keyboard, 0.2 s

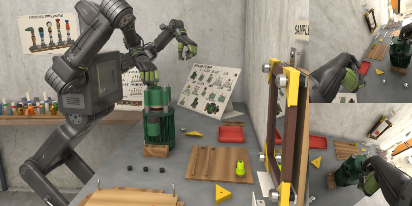R -27 231 1156, 2 100 -3, 54 -4 -84, 2, tips 12 34 106, 19 58 109, 7 45 63, -10 43 56, -22 42 51. L 144 150 1369, -9 97 -24, -57 15 81, 8, tips 18 -30 106, 18 -64 108, 6 -44 74, -10 -40 66, -22 -39 60. Base. Camera 487, -1 25 97, 100 5 0

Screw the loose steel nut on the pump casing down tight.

R> r1 x2 thumb -8 -19 13 index -4 18 14
